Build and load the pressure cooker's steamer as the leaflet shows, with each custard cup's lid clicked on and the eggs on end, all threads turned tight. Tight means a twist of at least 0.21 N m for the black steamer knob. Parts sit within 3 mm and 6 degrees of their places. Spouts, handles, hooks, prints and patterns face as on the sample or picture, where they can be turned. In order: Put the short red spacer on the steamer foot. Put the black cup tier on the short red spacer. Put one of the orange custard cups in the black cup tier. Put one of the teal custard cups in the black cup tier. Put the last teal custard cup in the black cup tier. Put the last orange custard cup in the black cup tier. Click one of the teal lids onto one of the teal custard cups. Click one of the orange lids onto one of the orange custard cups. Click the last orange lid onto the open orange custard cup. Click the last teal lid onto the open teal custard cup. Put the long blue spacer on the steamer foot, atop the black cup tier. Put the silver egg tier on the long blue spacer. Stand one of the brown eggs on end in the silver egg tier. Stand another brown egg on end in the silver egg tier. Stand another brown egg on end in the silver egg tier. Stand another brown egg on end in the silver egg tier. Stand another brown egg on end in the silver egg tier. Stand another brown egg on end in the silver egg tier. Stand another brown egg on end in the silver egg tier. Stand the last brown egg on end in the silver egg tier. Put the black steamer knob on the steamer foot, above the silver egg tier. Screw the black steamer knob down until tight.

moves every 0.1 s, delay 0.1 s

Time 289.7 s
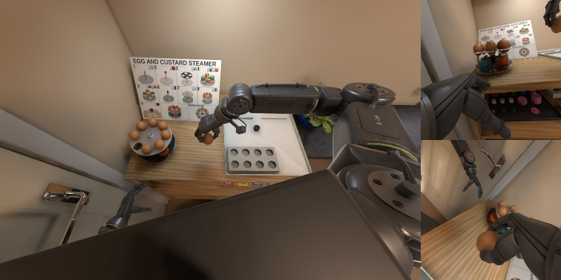C560 R491616318501600500401501485035t512518604i521565605m505565605r492535547l482535543e584566316 L433656270548578540533527409081t513510603i518411604m503410605r489410602l476412586e428596166 E485560

R433488498500495501500
R433488498500495501500
R432488498501495501500
R432488498501495501500e431495510
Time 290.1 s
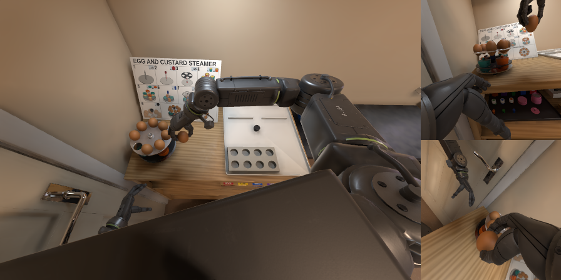C560 R468612318501600500402501479035t512518604i521565605m505565605r492535547l482535543e561567324 L433656270548578540533527409081t513510603i518411604m503410605r489410602l476412586e428596166 E485560

R433489498501495501500
R433491499500495501500t502512498r499501500
R433494499500495501500
R436502499501496501500
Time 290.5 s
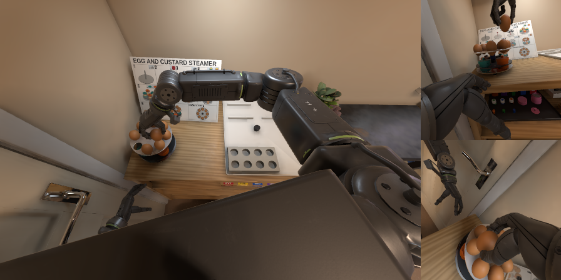C560 R441608318501600499404501472035t513518604i521565605m505565605r491536547l482535543e536565324 L433655270548578540533527409081t513510603i518411604m503410605r489410602l476412586e428595165 E485560

R442511499501496501500
R455519499501497501500
R472524500
R486523500
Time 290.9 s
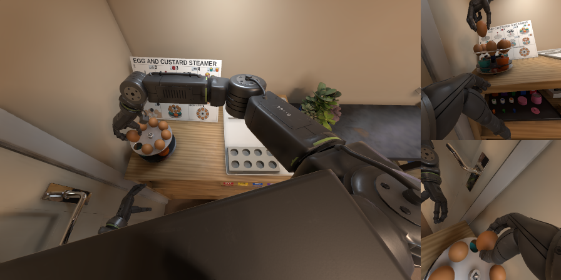C560 R425612317502600500405501468035t513518604i521565605m505565605r491536547l482535543e518568318 L433655270548578540533527409081t513510603i518411604m503410605r489410602l476412586e428595166 E485560

R496518501
R500511500
R501505500
hold
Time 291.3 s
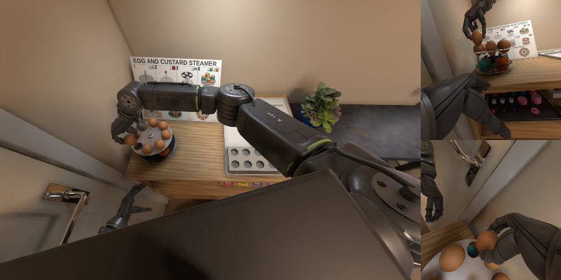C560 R422618318501600500405501468035t513518604i521565605m505565605r491536547l482535543e516570316 L433655270548578540533527409081t513510603i518411604m503410605r489410602l476412586e428595165 E485560

hold
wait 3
R502499499
R503499499
hold
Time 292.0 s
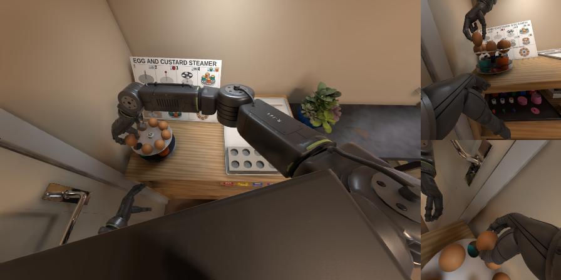C560 R422618318501600500405501468035t513518604i521565605m505565605r491536547l482535543e516570316 L433655270548578540533527409081t513510603i518411604m503410605r489410602l476412586e428595166 E485560

hold
hold
R502508499e499501499
R502517499
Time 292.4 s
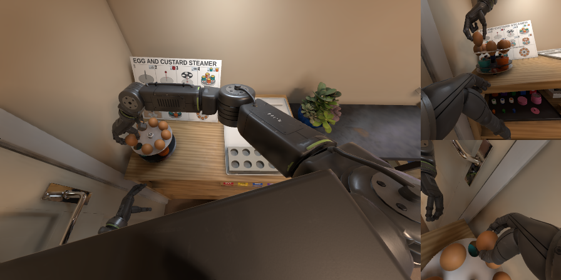C560 R422619318501600500405501468035t513518604i521565605m505565605r491536547l482535543e517571316 L433656270548578540533527409081t513510603i518411604m503410605r489410602l476412586e428596166 E485560

R502523500
R502523500
R502518500
R502513499t501509498i499495500m500496499
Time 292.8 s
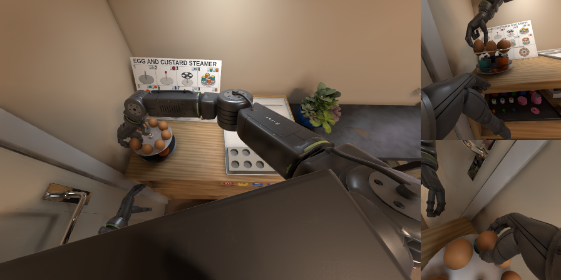C560 R423627318501600500405501468035t513518604i521565605m505565605r491536547l482535543e516574315 L433656270548578540533527409081t513510603i518411604m503410605r489410602l476412586e428596166 E485560

R501506499t500503500i500498500m500499500
Rt500499500i500501500m500501500
Rt500499500i500501500m500501500
Rt500498500i500502500m500502500
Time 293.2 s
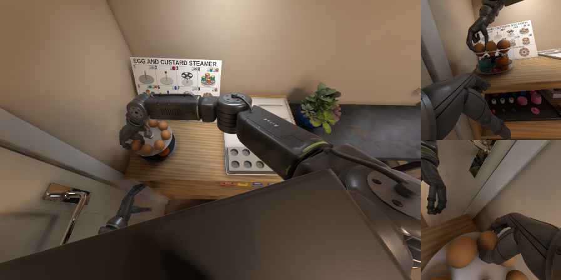C560 R422629318501600500405501468038t513516605i521567605m505567605r491536547l482535543e516575314 L433656270548578540533527409081t513510603i518411604m503410605r489410602l476412586e428596166 E485560

Rt500498500i500503500m500503500
Rt500493500i500506500m500506500r500499501l500499501
Rt500493500i500504500m500504500r500500503
Rt500494500i499501500m500501500r500499505l500499502
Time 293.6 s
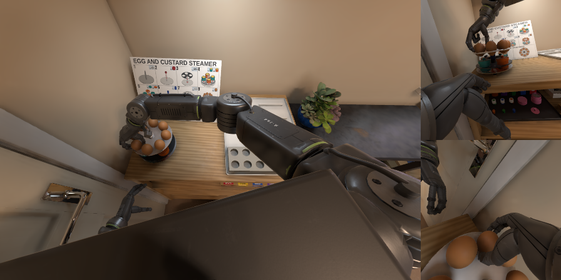C560 R422629318501600500405501468048t513511605i521571605m505572605r491535548l481535544e516575314 L433656270548578540533527409081t513510603i518411604m503410605r489410602l476412586e428596166 E485560

Rr500499503l501499505
Rr501498504l501499504
hold
Rl500500501
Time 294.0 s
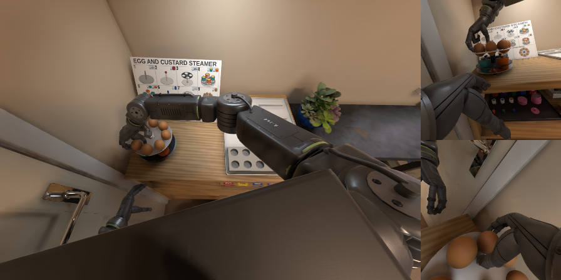C560 R422629318501600500405501468051t513508605i520571605m505571605r492533554l482533548e516575314 L433656270548578540533527409081t513510603i518411604m503410605r489410602l476412586e428596166 E485560

Rr500500502l500500501
Rl500500502
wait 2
R502490499
R502478500
R506462501500501500500
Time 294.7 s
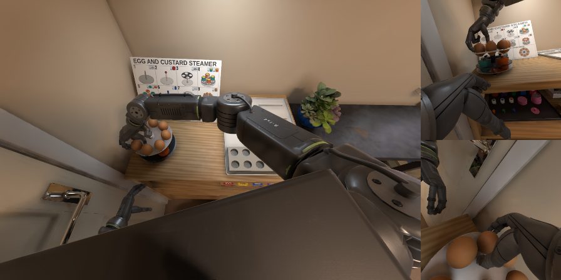C560 R423626318501600500405501468051t513508605i520571605m505571605r492534555l482533550e516574315 L433656270548578540533527409081t513510603i518411604m503410605r489410602l476412586e428596166 E485560

R514453503500502500500t500502500i500497500m500497500e516475516
R531458507500505500500t500503500i500498500m500498500e534477521
R548471511500508500500t500508500i500496500m500496500r500500498l500500498e550484522
R560489514500510500500t500501500i500499500m500499500r499500500l500499500e561494519
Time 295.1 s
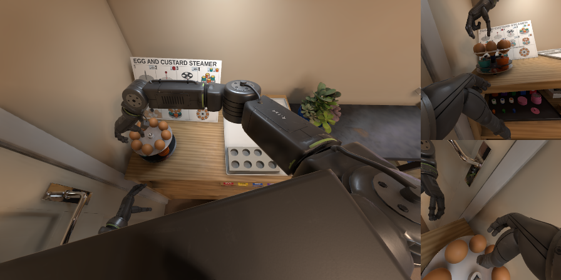C560 R429614320500600501404501472046t513510605i520569605m505569605r492534555l482533550e527567322 L434656270549577541533527409081t513510603i518411604m503410605r489410602l476412586e429596166 E485560

R565501516499511500500r500500501e565500513
R565510516499512500500t500498500r500500501
R565513516499512500500
R565515516499511499500
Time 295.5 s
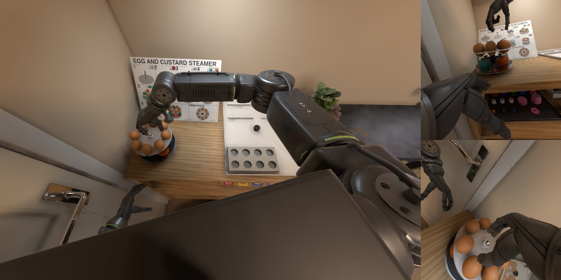C560 R450614325500600501401500485044t513511605i520568605m505568605r492533555l482532550e550567325 L433656270548578540533527409081t513510603i518411604m503410605r489410602l476412586e428596166 E485560

R566515516500511499500
R566516516500511499500
R566516516500512499500e561500484
R565515516499512500500e557497481
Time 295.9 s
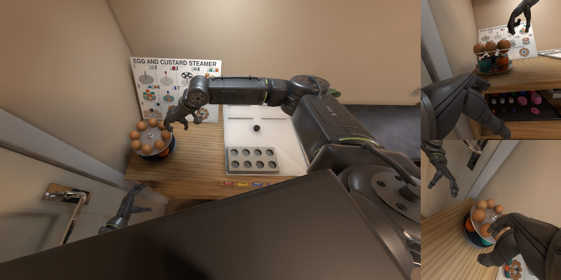C560 R472619331500600501400500499045t513511605i520568605m505568605r492533555l482532550e571569321 L433656270548578540533527409081t513510603i518411604m503410605r489410602l476412586e428596166 E485560

R564515516499511500500
R564514516500511500500
R564515516500511499500
R564514516500511499500
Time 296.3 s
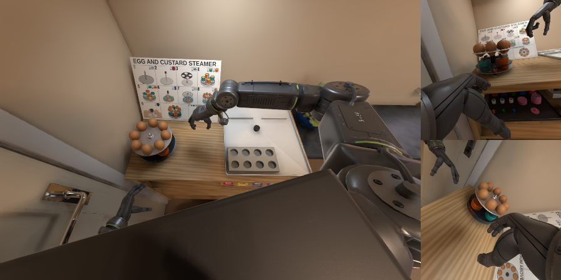C560 R498625338500600500401500514045t513511605i520568605m505568605r492533555l482532550e590568312 L433656270548578540533527409081t513510603i518411604m503410605r489410602l476412586e428596166 E485560

R564514516500511499500
R564514516500512500500
R564514516500512500500
R563514516500512500500
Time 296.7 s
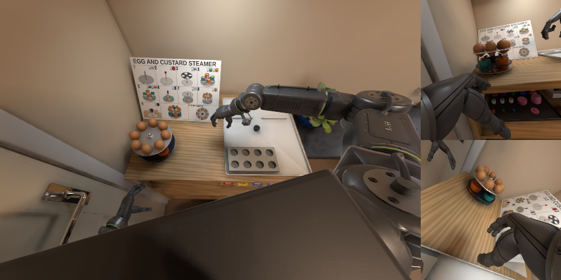C560 R517629343500600500404500526045t513511605i520568605m505568605r492533555l482532550e603566302 L433656270548578540533527409081t513510603i518411604m503410605r489410602l476412586e428596166 E485560

R563514516500511499500
R563514516500511499500
R563514515500511499500
R559513515500511500500
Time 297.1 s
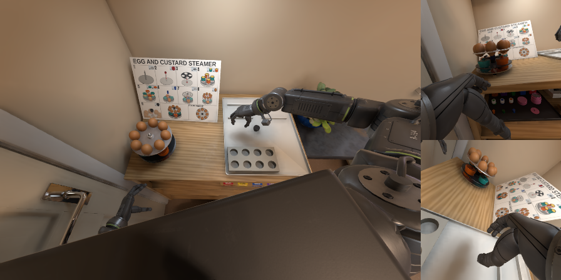C560 R539635349500600500408500540045t513511605i520568605m505568605r492533555l482532550e611563293 L433656270548578540533527409081t513510603i518411604m503410605r489410602l476412586e427596166 E485560

R553513513500510500500
R542513510500507500500
R530513507500505499500
R518510505501503499500
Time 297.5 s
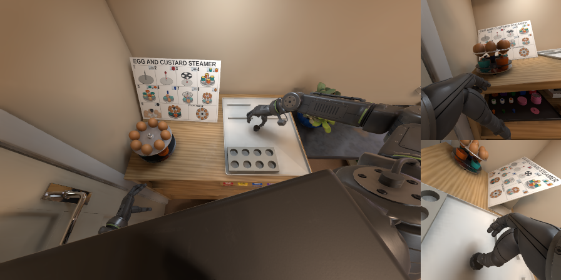C560 R557639354499600499413500549045t513511605i520568605m505568605r492533555l482532550e614562289 L433656270548578540533527409081t513510603i518411604m503410605r489410602l476412586e427596166 E485560

R509508502
R504505500
R501502499500501500500
Re500498501
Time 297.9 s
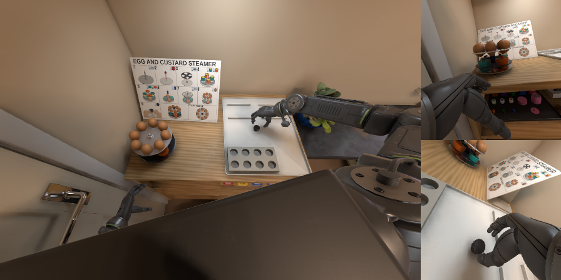C560 R561642355500600500414500551045t513511605i520568605m505568605r492533555l482532550e614563288 L433656270548578540533527409081t513510603i518411604m503410605r489410602l476412586e427596166 E485560

hold
hold
hold
R500508499
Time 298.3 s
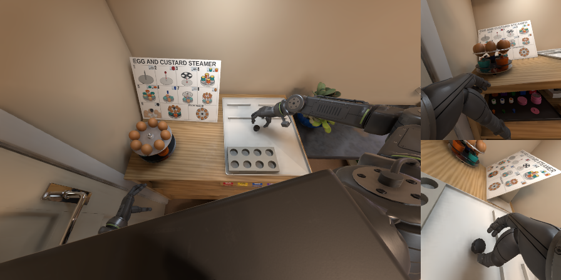C560 R561642355500600500414500552045t513511605i520568605m505568605r492533555l482532550e614562289 L433656270548578540533527409081t513510603i518411604m503410605r489410602l476412586e427596166 E485560

R500515499
R500521499
R499520499t500503500i500497500m500497500
R500516499t500505500i500495500m500495500
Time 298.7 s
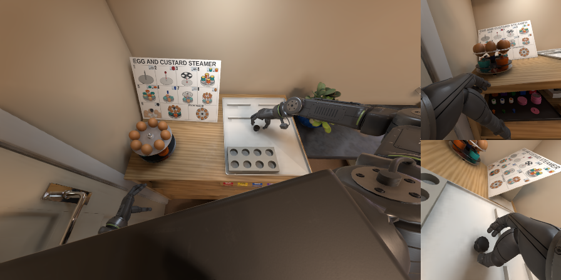C560 R561647355500600500414500552044t513511605i520568605m505568605r492533555l482532550e612565290 L433656270548578540533527409081t513510603i518411604m503410605r489410602l476412586e427596166 E485560

R500510499t500505500i500495500m500495500
R499505499t500505500i500495500m500495500
Rt500505500i500495500m500495500
Rt500505500i500495500m500495500
